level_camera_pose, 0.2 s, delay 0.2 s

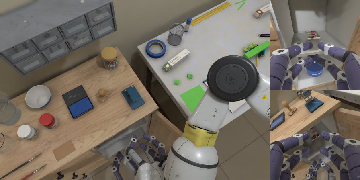R -4 934 142, -35 52 78, 90 42 12, 32, tips 29 -29 234, 29 29 235, -29 29 235, -29 -28 235. L -92 1200 110, -30 20 93, 95 0 31, 14, tips 29 20 235, 29 -20 234, -29 -20 234, -29 19 234. Camera 1714, -2 92 40, 100 2 0
R499733285465552578590542512032t500500500i500500500m500500500r500500500 L477800278470520593595500531014t500500500i500500500m500500500r500500500

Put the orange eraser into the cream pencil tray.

R499731285467551579590542511032 L477800278470519593595500531014t500499499m500499500r500500501
